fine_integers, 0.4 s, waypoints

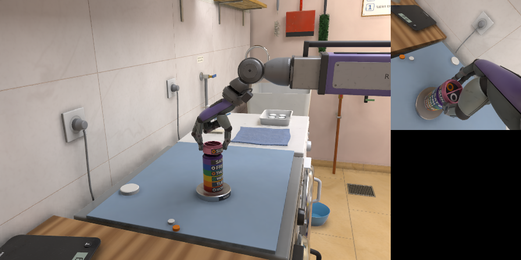R 635 237 1013, -1 0 -100, 87 49 -1, 49, tips 16 13 122, 24 77 123, 6 77 123, -8 29 64, -17 31 56. Base. Camera 162 930 1307, 58 -76 -28, -80 -60 -4
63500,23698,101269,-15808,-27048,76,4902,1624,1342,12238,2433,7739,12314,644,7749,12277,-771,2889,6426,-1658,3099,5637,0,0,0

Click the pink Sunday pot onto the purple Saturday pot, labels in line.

63580,23689,100836,-15914,-27226,119,3432,1728,3726,11706,2190,6218,12131,618,6562,11996,-801,2923,6253,-1590,3097,5717,0,16,0
